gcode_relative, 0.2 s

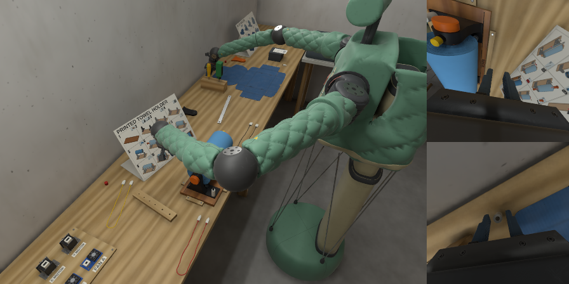R 1037 -583 37, 33 -9 -94, -27 -96 0, 34. L 714 436 186, 0 -34 -94, 100 0 0, 23. Base. Camera 151 1201 1098, 32 -67 -67, -91 -43 -1

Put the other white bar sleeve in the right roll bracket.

T1 G91 G1 X-0.1 Y-0.2 Z-0.2 A0.1 B-0.2 C-0.3 S28.1
